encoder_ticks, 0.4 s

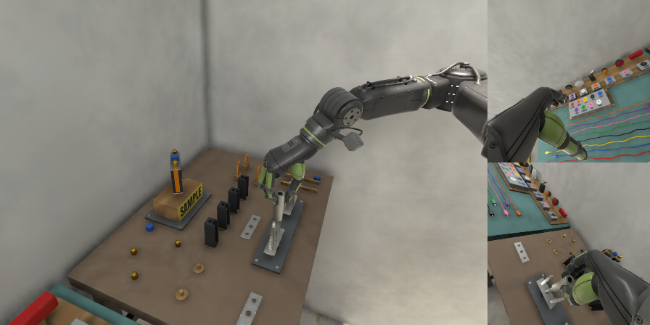R joints 84 98 -88 127 80 -48 18, 379 -354 166, 0 6 -100, 96 28 2, 12, tips 15 33 124, 25 59 126, 6 60 124, -10 43 56, -22 42 51. L joints 86 54 -44 97 69 -103 31, 511 320 382, 0 0 -100, -100 0 0, 96, tips 15 12 123, 21 -106 124, 4 -106 125, -13 -107 122, -28 -104 102. Torso joints 438. Base. Camera 401 137 547, 11 -85 -52, -99 -14 3
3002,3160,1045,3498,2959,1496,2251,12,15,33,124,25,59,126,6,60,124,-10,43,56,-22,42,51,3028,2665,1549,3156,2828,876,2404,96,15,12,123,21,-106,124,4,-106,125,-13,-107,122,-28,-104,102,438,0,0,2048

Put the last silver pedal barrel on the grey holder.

2938,3143,986,3481,2865,1597,2287,0,19,52,117,22,47,121,6,52,121,-10,43,56,-21,42,51,3028,2665,1549,3155,2828,877,2404,96,15,12,123,21,-106,124,4,-106,125,-13,-107,122,-28,-104,102,438,0,0,2048
